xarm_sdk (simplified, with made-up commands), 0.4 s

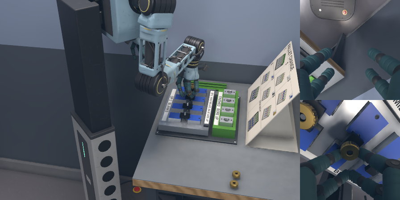R 282 -112 47, -14 0 -99, -4 -100 0, 18, tips 17 -17 130, 19 17 131, -19 4 126, -19 -6 126. L 241 182 104, 0 0 -100, -8 100 0, 52, tips 19 34 131, 19 -34 131, -19 -34 131, -19 34 131. Base. Camera -548 -1219 922, 42 72 -55, 85 -52 -3
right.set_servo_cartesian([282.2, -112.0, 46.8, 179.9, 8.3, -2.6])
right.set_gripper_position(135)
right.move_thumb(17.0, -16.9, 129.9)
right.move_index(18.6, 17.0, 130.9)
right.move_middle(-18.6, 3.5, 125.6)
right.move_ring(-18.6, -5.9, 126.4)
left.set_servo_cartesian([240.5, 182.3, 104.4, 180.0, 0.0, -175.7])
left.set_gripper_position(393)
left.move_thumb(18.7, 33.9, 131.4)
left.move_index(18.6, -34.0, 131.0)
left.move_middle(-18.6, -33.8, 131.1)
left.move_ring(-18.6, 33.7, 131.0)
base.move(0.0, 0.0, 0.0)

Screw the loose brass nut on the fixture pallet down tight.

right.set_servo_cartesian([285.1, -110.5, 47.7, 180.0, 7.9, -7.4])
right.set_gripper_position(21)
right.move_thumb(18.9, 13.2, 112.8)
right.move_index(17.6, -29.0, 94.9)
right.move_middle(-18.6, -25.7, 101.7)
right.move_ring(-18.6, 24.2, 102.3)
left.set_servo_cartesian([241.2, 182.3, 104.2, 180.0, -0.1, -175.7])
left.set_gripper_position(392)
left.move_index(18.6, -33.8, 131.0)
left.move_middle(-18.6, -34.1, 131.2)
left.move_ring(-18.6, 34.0, 131.0)
